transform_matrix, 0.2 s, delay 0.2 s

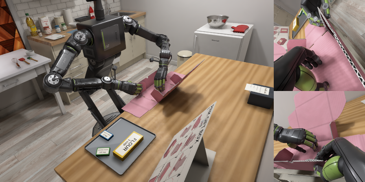R 373 -64 900, 6 90 -44, 100 -6 2, 3, tips 15 37 122, 21 55 124, 4 56 125, -13 58 121, -27 57 109. L 469 40 859, 22 0 -97, -8 100 -2, 47, tips 15 -16 125, 21 -77 125, 4 -78 125, -12 -78 121, -27 -80 109. Base. Camera 1023 -828 1519, -56 62 -55, 78 63 -7
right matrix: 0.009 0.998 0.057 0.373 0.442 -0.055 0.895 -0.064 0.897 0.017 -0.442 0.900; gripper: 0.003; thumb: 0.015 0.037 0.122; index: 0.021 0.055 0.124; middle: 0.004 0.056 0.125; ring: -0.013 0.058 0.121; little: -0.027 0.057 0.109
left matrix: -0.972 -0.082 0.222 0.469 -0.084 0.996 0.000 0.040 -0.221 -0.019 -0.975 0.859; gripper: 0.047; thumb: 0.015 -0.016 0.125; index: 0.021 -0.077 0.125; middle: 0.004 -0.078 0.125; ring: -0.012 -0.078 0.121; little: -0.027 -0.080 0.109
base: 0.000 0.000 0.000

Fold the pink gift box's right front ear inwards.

right matrix: 0.013 0.999 0.048 0.373 0.438 -0.048 0.898 -0.061 0.899 0.009 -0.438 0.899; gripper: 0.000; thumb: 0.016 0.042 0.121; index: 0.021 0.052 0.123; middle: 0.004 0.052 0.124; ring: -0.012 0.056 0.121; little: -0.028 0.056 0.109
left matrix: -0.975 -0.081 0.209 0.466 -0.083 0.997 -0.002 0.041 -0.208 -0.019 -0.978 0.847; gripper: 0.037; thumb: 0.019 -0.025 0.124; index: 0.021 -0.076 0.126; middle: 0.004 -0.075 0.125; ring: -0.012 -0.076 0.121; little: -0.027 -0.077 0.109
